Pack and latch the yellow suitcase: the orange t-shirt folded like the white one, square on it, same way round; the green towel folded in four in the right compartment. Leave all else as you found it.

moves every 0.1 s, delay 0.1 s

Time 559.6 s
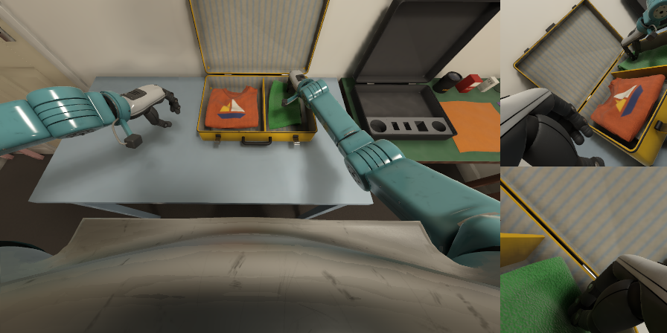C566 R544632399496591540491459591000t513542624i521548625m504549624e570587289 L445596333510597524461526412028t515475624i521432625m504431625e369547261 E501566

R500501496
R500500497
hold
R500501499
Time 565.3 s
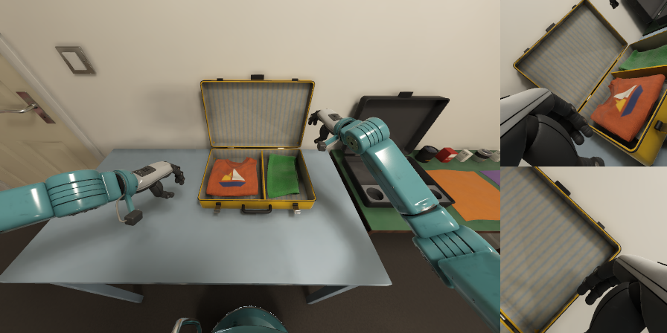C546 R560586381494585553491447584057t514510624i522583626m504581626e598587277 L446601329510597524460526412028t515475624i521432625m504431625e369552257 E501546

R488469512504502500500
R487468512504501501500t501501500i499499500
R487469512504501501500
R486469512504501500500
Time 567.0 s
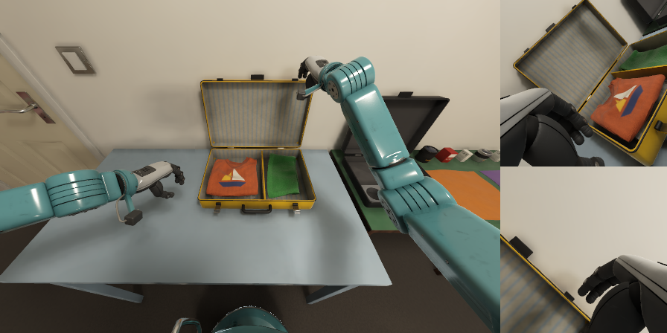C546 R546553395496576564495436576056t515511624i521582625m504582625e581573295 L446601329510597524460526412028t515475624i521432625m504431625e369552257 E501546

R487498506
R483497507
R481497508e487492507
R481497509501501500500e490488507
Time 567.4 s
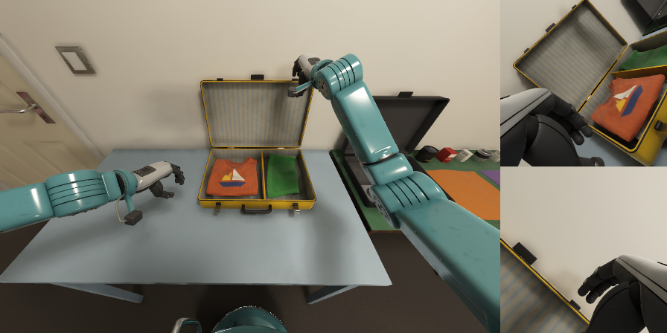C546 R541552398496577564496436576056t515511624i521582625m504582625e577571297 L446601329510597524460526412028t515475624i521432625m504431625e369552257 E501546

R481497510e492486507
R481497510e488487507
R481498510e484491506
R481499510501501500500e482492505
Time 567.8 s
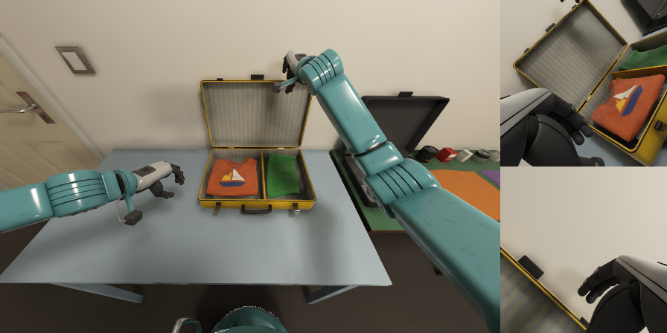C546 R533550402497576565497435576056t515511624i521582625m504582625e572566301 L446601329510597524460526412028t515475624i521432625m504431625e369552257 E501546

R481499511
R481499511
R481500511
R482502511501501500500
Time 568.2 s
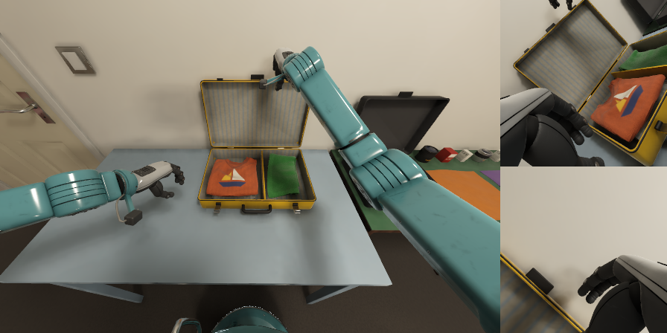C546 R525550406498576565497435576056t515511624i521582625m504582625e564562303 L446601329510597524460526412028t515475624i521432625m504431625e369552257 E501546

R482502512
R482503512e483485503
R482503512e485481503
R484504513e483479502
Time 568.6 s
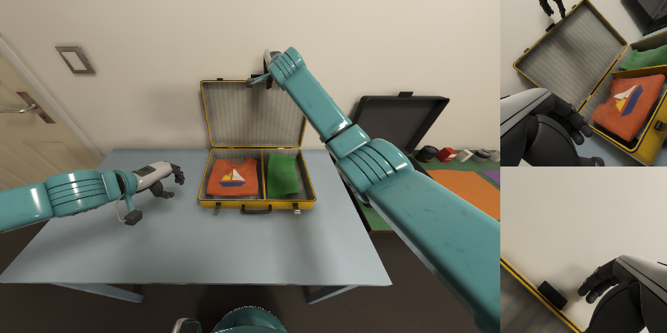C546 R517551411498575566498434575056t515511624i521582625m504582625e556557304 L446601329510597524460526412028t515475624i521432625m504431625e369552257 E501546

R484505514501501501500e479477500
R487508514e475477499
R490511513e472477496
R496515509e481486496
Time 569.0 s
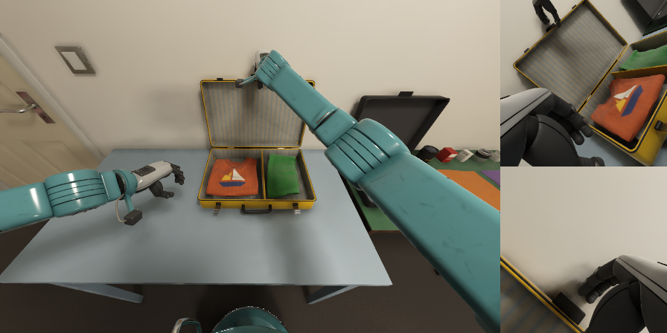C546 R511553417499574567499433574055t515511624i521582625m504580625e547547304 L446601329510597524460526412028t515475624i521432625m504431625e369552257 E501546

R499520507m501506501e490496497
R501521505i500502500m501508501e499503500
R503519504i501504500m501511502e502504500
Rm501511502e501502500
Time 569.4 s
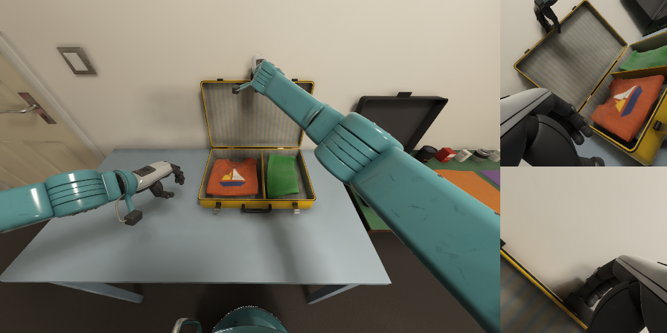C545 R509556419499572569499431572052t515511624i521580625m504576624e543545305 L446601329510596524460526412028t515475624i521432625m504431625e369552258 E501546

R503515505m501511502
R503514506i500503500
Rm501511502
hold
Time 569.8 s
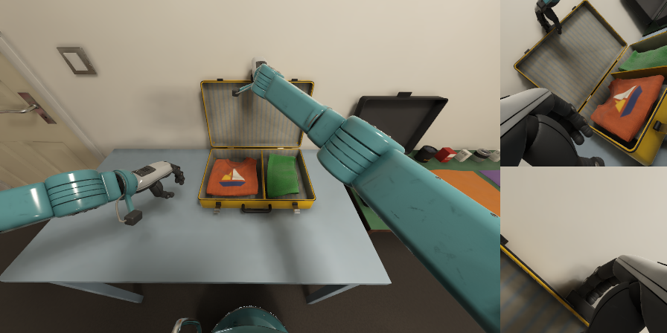C545 R509557419499571570499430571054t515511624i521582625m504579624e545547305 L446601329510596524460526412028t515475624i521432625m504431625e369552258 E501546

R503512506m501511502
R503511505m501512502
R503510503
R502508502m501512502e506497500
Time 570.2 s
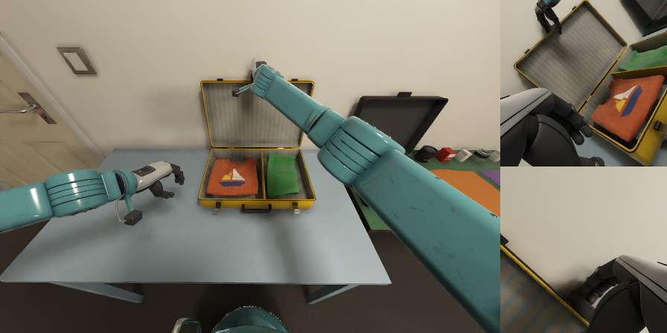C545 R509557419499571570500430571055t515511624i521583625m504581625e545547305 L446601329510596524460526412028t515475624i521432625m504431625e369552258 E501546

R502506500e508495502
R501503497494499499500i500499500e509495502
R501502495494499499500i500498500
R500500493494499500500i500497500m501506500
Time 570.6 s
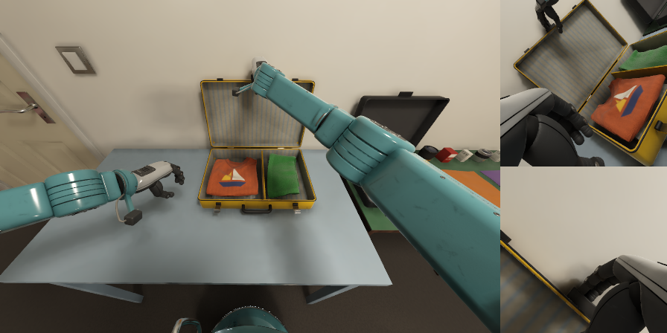C546 R509557416499574568499432574060t515511624i521585625m504586627e549547305 L446601329510597524460526412028t515475624i521432625m504431625e369552257 E501546

R500499491493500500500i500496500m500503500e509493501
R500499491492500500500i500495500m500496499e507489502
R501498492492500499500i500495500m499492498e505489501
R500498492493500499500m499493499e504491500
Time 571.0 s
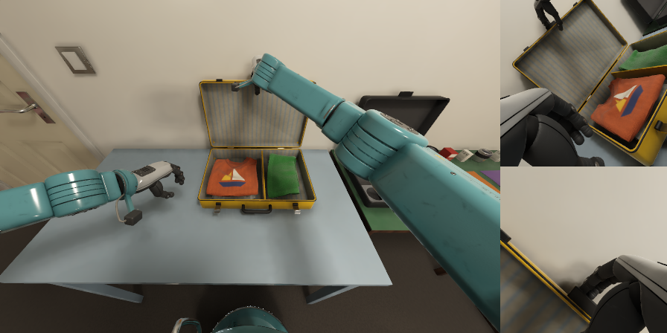C546 R509557413499580561499439580059t515511624i521583625m505588626e552544305 L446601329511597524460526412028t515475624i521432625m504431625e369552257 E501546

R499497491494500500500
R500497491493501500500
R500497492493501500500m500499500
R500498492494500500500
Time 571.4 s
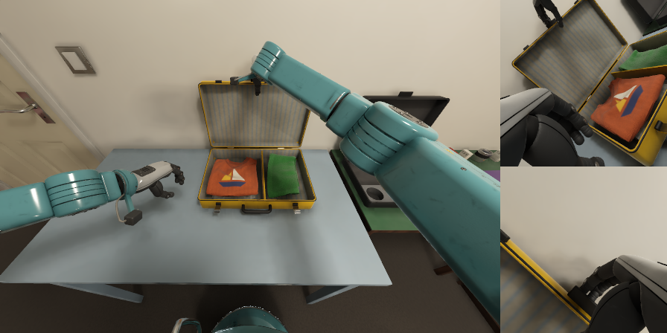C546 R509556408500586552500448586056t515511624i521581625m504583625e553541306 L446601329511597524460526412028t515475624i521432625m504431625e369552257 E501546

R499498492494500500500i499500501
R500498493495500500500
R500498494496500500500
R500499495497501500500
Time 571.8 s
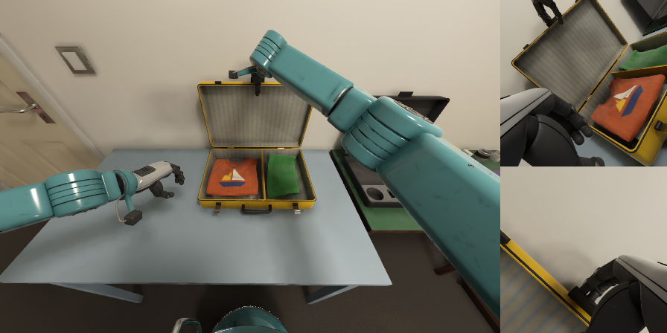C546 R509555406500589546500454589056t515511624i521582626m504582625e554539306 L446601329511597524460526412028t515475624i521432625m504431625e369552257 E501546

Ri500500499
R500500499499500500500
hold
Ri501500500
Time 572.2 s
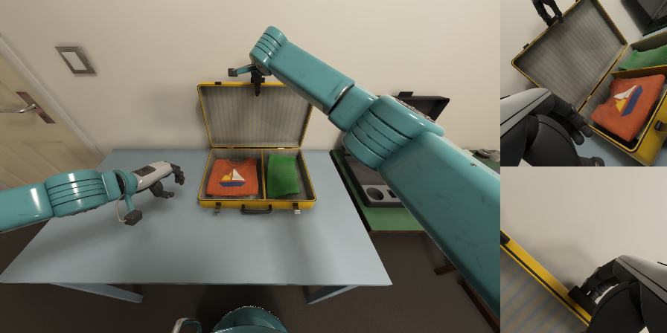C546 R509555404500590544500456590056t515511624i521582625m504582625e554539306 L446601329511597524460526412028t515475624i521432625m504431625e369552257 E501546

hold
Rt500503500i500497500m500497500
R500499498499500500500t500505500i500495500m500495500
R500499497498500500500t500505500i500499500m500495500
R500498495496500500500t500505500i500501500m500495500
R500498493494499500500t500504500m500495500
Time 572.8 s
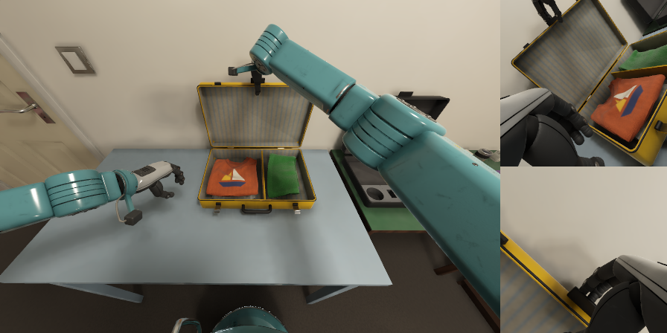C546 R509555404500590543500457590048t515515624i521579625m504578625e554538306 L446601329511597524460526412028t515475624i521432625m504431625e369552257 E501546

R500497492493499499500t500504500m500500499
R500497491493500499500t500501500i500497500m500500499
R499497491492500500500t500505499i500494499m500498499
R500497491492500500500t500509498i500491499m500496499e496488499
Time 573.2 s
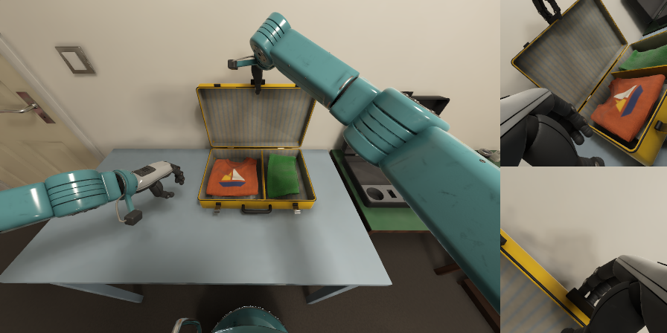C546 R509554400500594534499466594044t516519624i521580625m504577625e553536305 L446601329510597524460526412028t515475624i521432625m504431625e369552257 E501546

R500497492492500500500t500509498e495486498
R500497494494500500500t500509499i500493500m500495500e496488498
R500499495495500500500m500496500e497492498
R500499497497500500500t499492502i500502501m500501501e498494499
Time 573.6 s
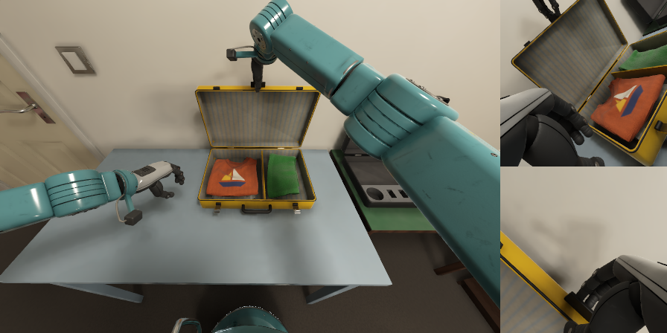C546 R509553397500597524499476597028t516529622i521571625m504572624e551531305 L446601329510597524460526412028t515475624i521432625m504431625e369552257 E501546

R500500498498500500500
hold
R500500500
hold
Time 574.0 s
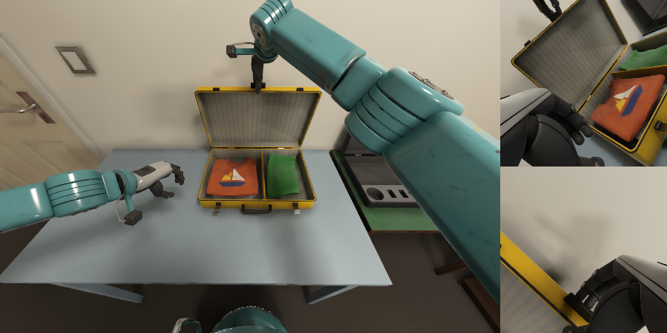C546 R509553396500598521499479598036t515522624i521573626m504573625e551530304 L446601329511597524460526412028t515475624i521432625m504431625e369552257 E501546

hold
Rt500505500i500494500m500495500
hold
R500500499t500505500i500494500m500495500
R500500498501500500500t500504500i500499500m500495500e506498501
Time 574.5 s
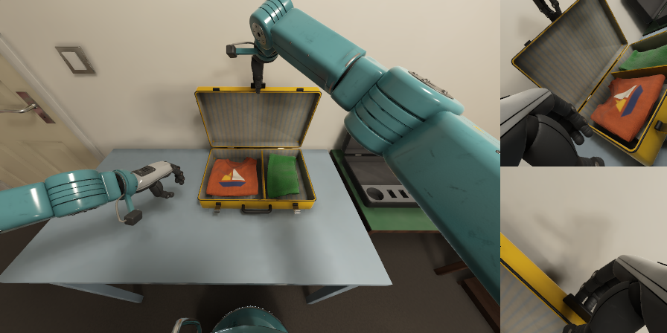C546 R509553396500598521499479598028t515525624i521568626m504569625e551530304 L446601329510597524460526412028t515475624i521432625m504431625e369552257 E501546

R500500498t500504500i500501500m500495500e507497500
R500500498t500504500m500495500
R500501498t500504500m500495500
R500501498501500500500t500504500m500495500
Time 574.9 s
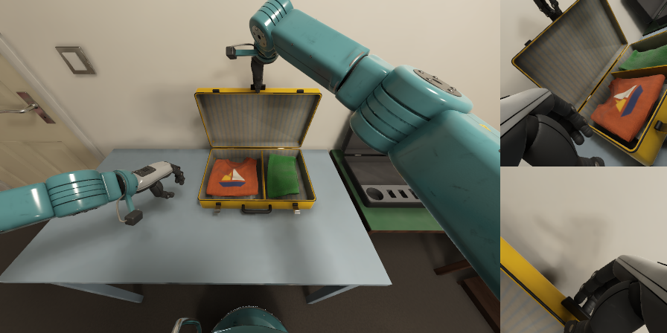C546 R508553395500598522499478598021t515530624i521568626m504563625e553529305 L446602329511597524460526412028t515475624i521432625m504431625e369552257 E501546

R500500498t500504500m500495500
R500500498501500500500t500504500m500495500
R500500498t500504500m500495500
R500501497t500504500m500494500
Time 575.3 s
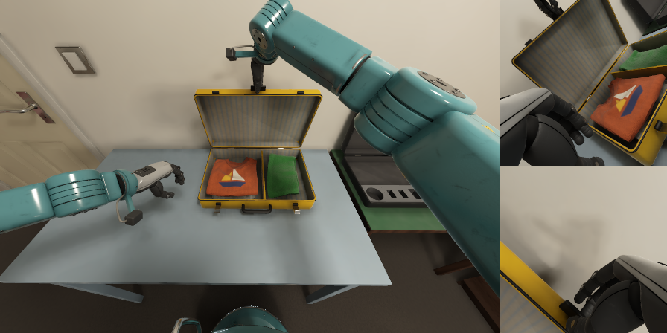C546 R508553394500597523499477597013t515535624i521568626m504557626e555530305 L446602329511597524460526412028t515475624i521432625m504431625e369552257 E501546

R500500498501500500500t500504500m500494500
R500500498t500501499i500498499m500499499
Rt501506498i500495499m500498498
Rt501511496i500492498m501497497
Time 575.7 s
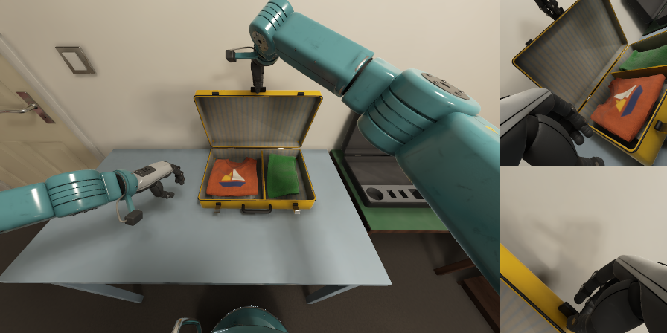C546 R508553393500597524499476597010t515536624i521567625m504554626e556530305 L446602329511597524460526412028t515475624i521432625m504431625e369552257 E501546

Rt501513495i500492498m501495497
Rt501511496
Rt501509497m500493497
hold
hold
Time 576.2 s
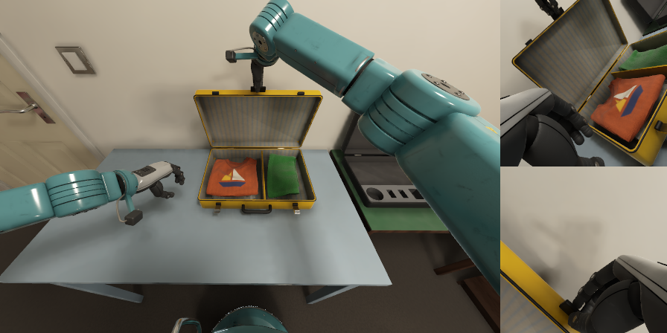C546 R508553393500597524499476597003t515539623i521558623m504556626e557530305 L446602329510597524460526412028t515475624i521432625m504431625e369552257 E501546

R499500496501500500500 L501501499t500506500i500493500m500494500
R499501491503500500500 L502502499501500500500t500512500i500488500m500489500
R500503485505500500500 L503503498503499499500t500516500i500484500m500484500
R500504481507500500500 L503504497503499499500t500517500i500483500m500483500
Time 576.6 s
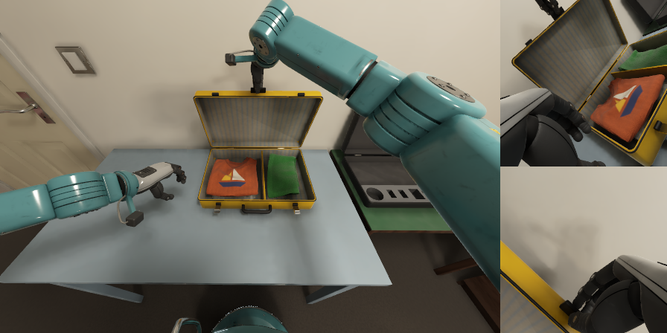C546 R508554391500596527499473596003t515539623i521558623m504556626e559531305 L446602329511596525460527412045t515483624i521423625m504423626e369552257 E501546

R500506477508500500500 L503505496503499499500t500518500i500483500m500483500
R500507475509500501500e526508499 L505506496504498498500t500515500i500487500m500486500
R500509474509500501500e524508498 L506507495505498498500i500492500
R499510473509500500500 L505506495505499499500
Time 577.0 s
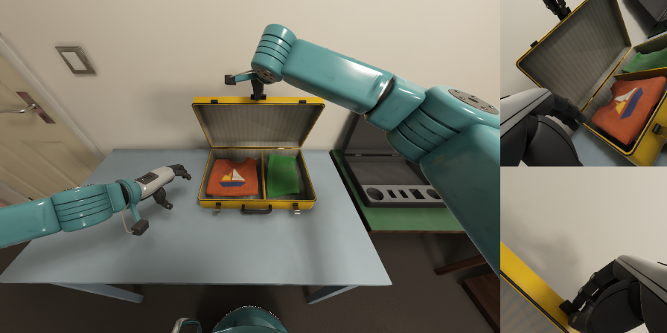C546 R508556382499592539499461592003t515539623i521558623m504556626e570535305 L448604327512595530463533413086t515504624i521403625m504403626e369554256 E501546

R499511474509500500500 L504506496504499499500
R499511474509500500500 L505506496504498498500
R500512475509500500500 L505506496504498498500
R500513476510501500500 L505506496504498499500
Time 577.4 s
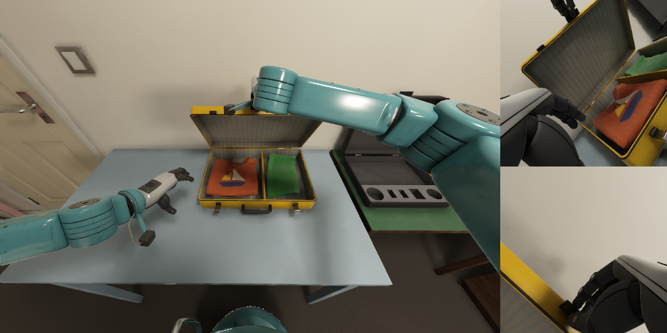C546 R508560372499586551499449586003t515539623i521558623m504556626e578540304 L450606325514592536466539414090t515506624i521401625m504401626e370557255 E501546

R500514476510501500500e507511498 L505506495504499499500
R500515476509500500500m501492496e505511498 L505506495504499498500
R500515477509500500500e504512498 L505507496504499498500
R499516478509500501500e501514498 L505507496504498499500
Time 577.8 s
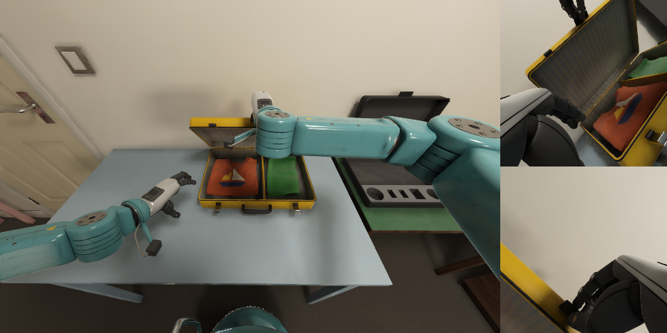C546 R508566362500578563499437578003t516539623i521558623m504555626e581545303 L452609324515590542468545416090t515506624i521401625m504401626e371561255 E501546

R499517479510500501500 L505506496505498499500
R499518478510500500500 L505506495505499498500
R499519479509500500500 L505507495504499498500
R499519480509500500500 L505507496504498499500
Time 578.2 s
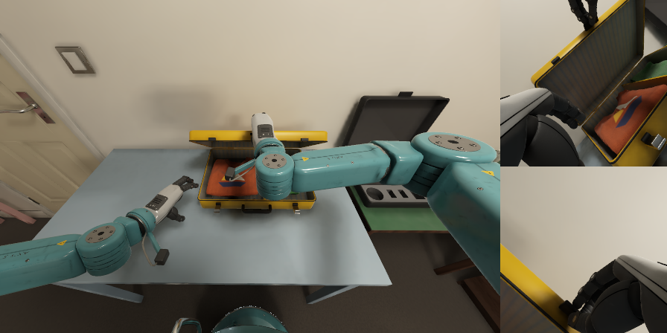C546 R508573354499568574499426568003t516539623i521558623m505555626e582552302 L454611322516586548471551419090t515506624i521401625m504401626e372565255 E501546

R500519481509500500500e494516498 L505506496504498499500
R499520481508501500500e493515499 L505506496504499498500
R499520482506501500500e493515498 L505506496504499498500
R499520483504500500500e494515497 L505506495504498499500
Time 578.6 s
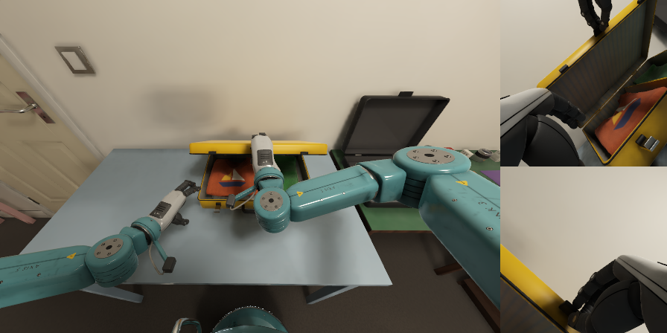C546 R507581346499558581499419558003t516539624i521558623m505555626e580559301 L456614321517583553474556421090t515506624i521401625m504401626e374569254 E501546

R500519486504500500500 L505505495504498499500
R500517488503500500500e497518495 L504505496504499499500
R500513491502500500500e500518494 L503504498503500499500
R500509494e501515494 L502503499502500499500
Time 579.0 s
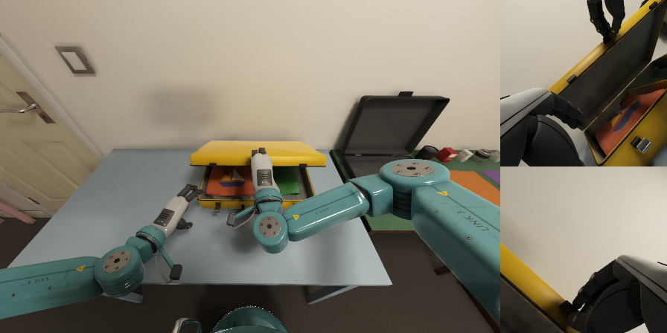C546 R507589341499554584499416554003t516539624i521558623m505555625e578566299 L458616320517579558477561424090t515506624i521401625m504401626e375574253 E501546

R500505497
L500501499
R500500499
hold
hold
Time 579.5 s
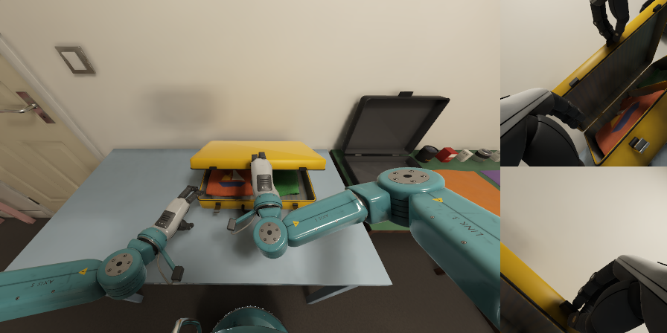C546 R507591340499553585499415553003t516539624i521558623m505555625e578570298 L459616319518579559477562425090t515506624i521401625m504401626e376575253 E501546

hold
hold
L499499499
hold
L500500499
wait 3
R500507496501499501500t500505498m500496498e502510495
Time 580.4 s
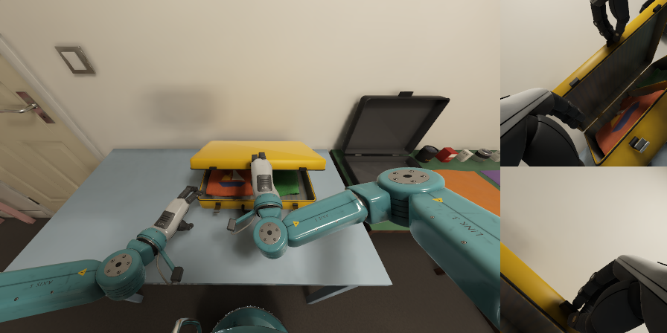C546 R507591340499553585499415553003t516539624i521558623m505555625e578570298 L459616319518579559477562425090t515506624i521401625m504401626e376575253 E501546

R499514493t500501500m500499500e504519490
R499519492500498500500t500499500i500501500m500501500e505524487
R499519494t500499500i500502500m500502500e505522486
R500520495500498500500t501499500i500503501m500503500
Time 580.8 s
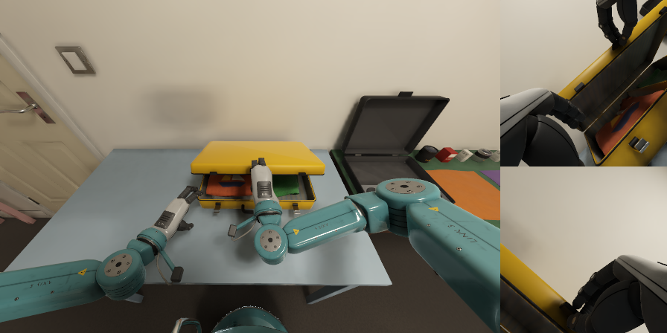C546 R507595338497553585499415553005t515537624i521558623m505556626e579576295 L459616319518579559477562425090t515506624i521401625m504401626e376575253 E501546

R501520495500498500500t501498499i500504500m500504500
R501521496t500490499i500511501m500514500
R501521497499499500500t500487500i500515502m500517501
R501521498499498500500t500491501i500516502m500516501
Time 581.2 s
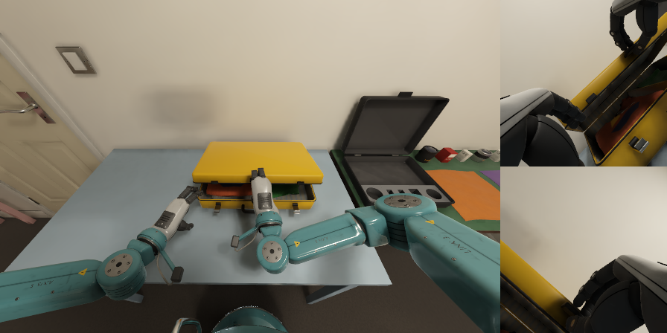C546 R507605335496553585497415553019t516530624i521565623m505563624e580583290 L459617319518579559477562425090t515506624i521401625m504401626e376575253 E501546

R501521498t500497501i500513502m499511501e500505497
R500521499499499500500i500510501
R500520499i500508501m499501501
R500515500498499500500m500495500
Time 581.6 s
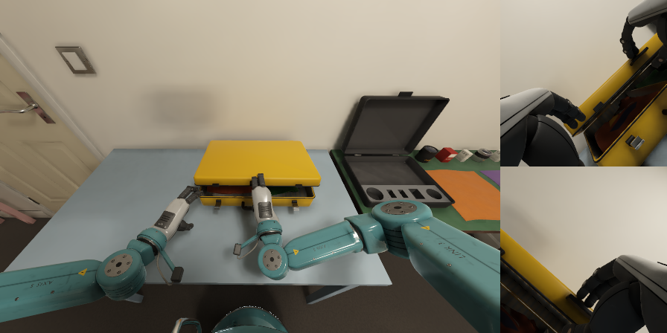C546 R507612334494553584496415553037t515524625i521577625m504576625e580585289 L459616319518579559477562425090t515506624i521401625m504401626e376575253 E501546

R500511501i500504500m500494500
R501508501i500499500m500495500
R500508499i500493500
R500507499499500500500i500491500
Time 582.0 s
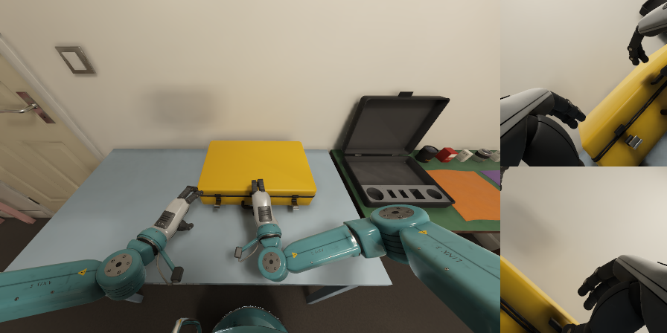C546 R507617334493555583496416555037t516524625i521582626m504571625e580587287 L459616319518579559477562425090t515506624i521401625m504401626e376575253 E501546

R500507500i500492500
R500507500i500494500
R500506500i500496500
R500504499
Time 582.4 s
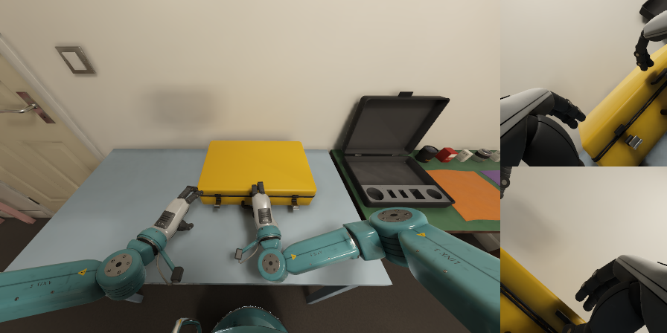C546 R507620334493555583496417555031t516524625i521572626m504569625e579588286 L459616319518579559477562425090t515506624i521401625m504401626e376575253 E501546

hold
R500500500
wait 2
R502499499499501500500t500495500i500505500m500505500 L501501501500499500500
R504498497t500489500i500510500m500510500e502497502 L503501501501498500500
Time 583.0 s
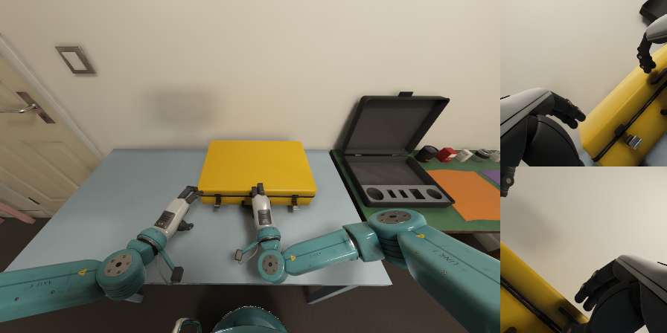C546 R507621334493556583496417555030t516524625i521570626m504569625e579589286 L459616319518579559477562425090t515506624i521401625m504401626e376575253 E501546

R507498495498501499500t500485500i500515500m500515500 L505502501502497500500
R510498494498501499500t500483500i500516500m500517500 L506503502502496499500
R514498493498501500500t500482500i500517500m500517500 L507504503503496499500
R515498493498501500500t500485500i500514500m500514500 L508505504503496499500
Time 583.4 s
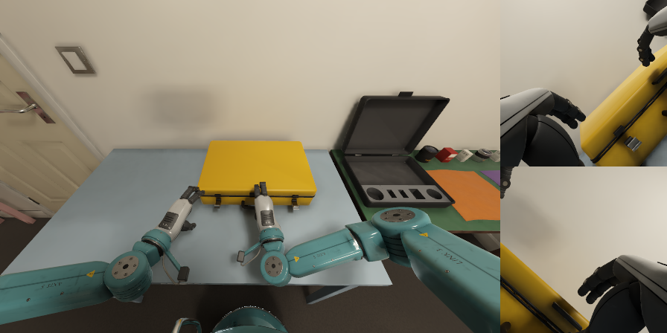C546 R510620331495558581496418558066t515507625i521588626m504588626e583587285 L461617320516577562481564425090t515506624i521401625m504401626e379580254 E501546

R517499494498502500500i500508499 L509505504503495500500
R517500495498502500500i500503499 L508505504503495500500
R517500497498502500500e514495498 L508504504503496500500
R518501498498501500500e514493499 L507505504502497499500
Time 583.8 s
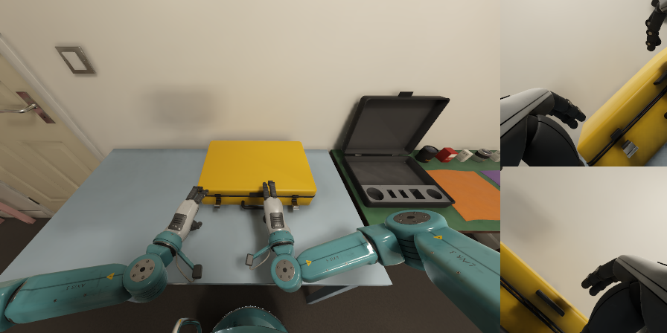C546 R516620329496560580498420560089t515495625i521598625m504599626e587587284 L464619322512574566486567427090t515506624i521401625m504401626e384586255 E501546

R518502498498501500500 L507505504502497499500
R517502498498501500500 L506504503502497500500
R517502498498501500500 L506504503502497500500
R517503498498501500500 L506504504e510507506
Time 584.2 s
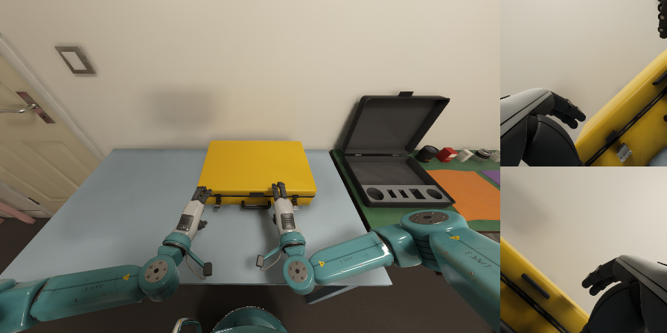C546 R524620328497562578498422562090t515494625i521599625m504599626e593584283 L466621323510572568490569429090t515506624i521401625m504401626e388590256 E501546

R517503498498502500500 L507504505501498500500e510506506
R518503498498502500500 L506504505502497500500e511507504
R518504498 L506504505502496500500
R517504499498501499500 L506505506502496500500
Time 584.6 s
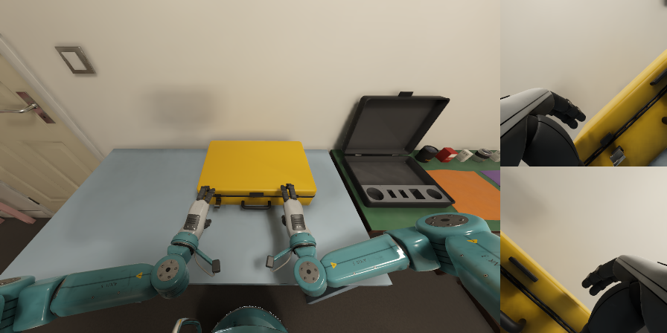C546 R531622327499565576500424565090t515494625i521599625m504599626e599582280 L469622325507571570493571430090t515506624i521401625m504401626e392594258 E501546

R517504502 L506504509502497500500
R517504505499501500500e511493497 L506504509502497500500
R514504506499501500500e508493499 L505503509502497500500
R511504507499501500500 L504503508502497500500
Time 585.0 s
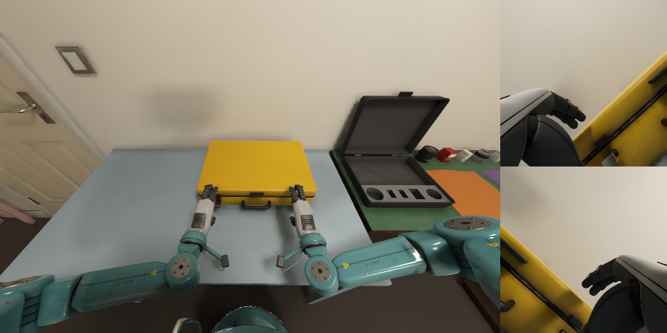C546 R538624327500566575500425566090t515494625i521599625m504599626e604580278 L471624328504569573496573432090t515506624i521401625m504401626e398597259 E501546

R508503507 L502502507
R505502506500501500500 L501502505501499500500
L501500503
hold
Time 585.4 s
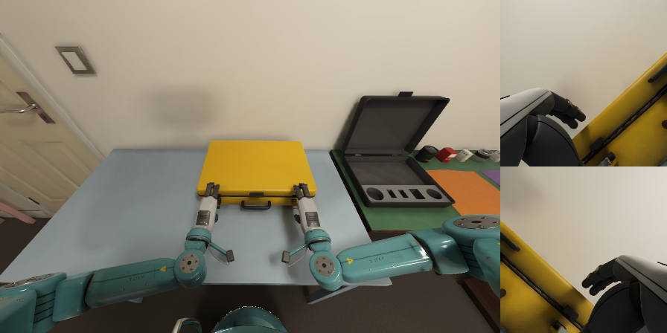C546 R542625330501567575501425567090t515494625i521599625m504599626e606578277 L472625331502567574498574433090t515506624i521401625m504401626e401599260 E501546

L500500500
hold
R500500500
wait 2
R500500501 L500500501
R500500503 L500500503
R500500506 L500500505
